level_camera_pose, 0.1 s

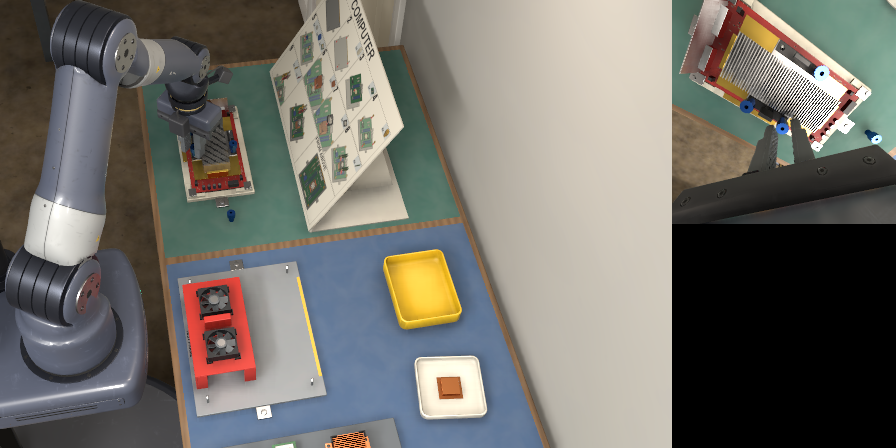R -189 1391 1201, 0 100 -1, 88 0 -47, 20. Base. Camera 2269, 5 80 60, 100 -6 0
R453848550500600499588500453020 B500500500

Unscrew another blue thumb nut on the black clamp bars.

R452848551500600499573500432011
